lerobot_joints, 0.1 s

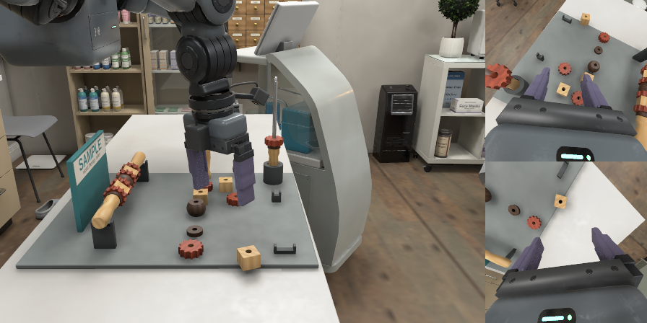R joints -32 111 17 130 -62 -1 -86, 358 -386 185, 9 0 -100, 71 -70 7, 94. L joints 70 47 -104 130 -21 -25 -108, 356 -12 146, 24 -71 -66, -95 -31 -1, 62. Torso joints 478. Camera 384 -1022 476, 1 93 -36, 100 -1 0
{"right_j1.pos": -32.4, "right_j2.pos": 111.5, "right_j3.pos": 16.8, "right_j4.pos": 129.6, "right_j5.pos": -61.8, "right_j6.pos": -0.8, "right_j7.pos": -86.0, "right_grip.pos": 100, "left_j1.pos": 70.4, "left_j2.pos": 47.2, "left_j3.pos": -104.0, "left_j4.pos": 129.6, "left_j5.pos": -20.9, "left_j6.pos": -24.7, "left_j7.pos": -107.8, "left_grip.pos": 66, "t1.pos": 478.1}

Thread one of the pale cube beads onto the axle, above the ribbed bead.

{"right_j1.pos": -32.4, "right_j2.pos": 111.4, "right_j3.pos": 16.8, "right_j4.pos": 129.6, "right_j5.pos": -61.8, "right_j6.pos": -0.8, "right_j7.pos": -86.0, "right_grip.pos": 100, "left_j1.pos": 68.6, "left_j2.pos": 41.5, "left_j3.pos": -105.1, "left_j4.pos": 127.4, "left_j5.pos": -22.4, "left_j6.pos": -22.6, "left_j7.pos": -111.4, "left_grip.pos": 48, "t1.pos": 478.4}
